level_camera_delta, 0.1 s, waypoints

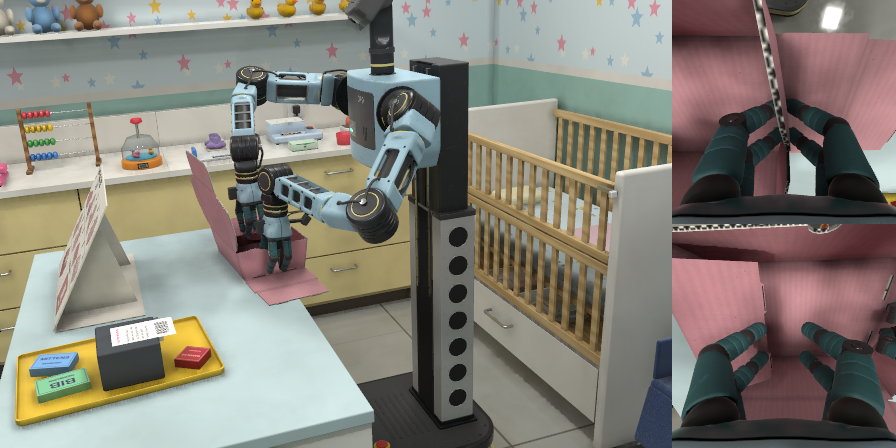R -254 584 1702, -1 100 2, 40 2 -92, 35, tips 19 -26 131, 19 26 131, -19 26 131, -19 -26 131. L -183 635 1561, -8 100 -4, 41 0 -91, 0, tips 18 8 131, 19 -6 131, -19 -5 130, -19 9 130. Base. Camera 1481, -2 32 95, 100 5 0

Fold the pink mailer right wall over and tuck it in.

R499500500501500499501t500500500i500500500m500501500r500500500 L494506512502500495500t500473481i500539466m500538468r500461469 B500500500
